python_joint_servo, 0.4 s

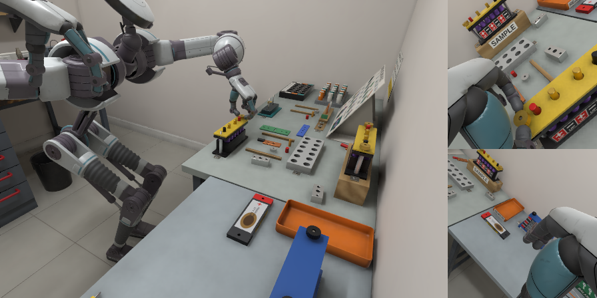R joints 118 125 -39 126 -64 83 -170, 340 -542 1162, 1 0 -100, 100 1 1, 119, tips 21 -14 152, 30 130 154, 6 130 155. L joints 134 47 -93 132 63 -70 63, 621 26 890, 1 1 -100, -88 48 0, 14, tips 26 -34 133, 28 -81 136, 9 -56 79. Torso joints 269. Base. Camera 733 -971 1296, -16 86 -49, 98 20 2
right.servo_j([2.051, 2.183, -0.681, 2.197, -1.114, 1.452, -2.961])
right.gripper.move(0.119)
right.move_thumb(0.021, -0.014, 0.152)
right.move_index(0.030, 0.130, 0.154)
right.move_middle(0.006, 0.130, 0.155)
left.servo_j([2.338, 0.815, -1.618, 2.301, 1.093, -1.216, 1.093])
left.gripper.move(0.014)
left.move_thumb(0.026, -0.034, 0.133)
left.move_index(0.028, -0.081, 0.136)
left.move_middle(0.009, -0.056, 0.079)
torso.move(0.269)
base.move(0.000, 0.000, 0.000)

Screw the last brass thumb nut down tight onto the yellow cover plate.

left.servo_j([2.342, 0.815, -1.613, 2.300, 1.102, -1.218, 1.090])
left.gripper.move(0.019)
left.move_thumb(0.025, -0.030, 0.133)
left.move_index(0.025, -0.087, 0.135)
left.move_middle(0.009, -0.055, 0.092)
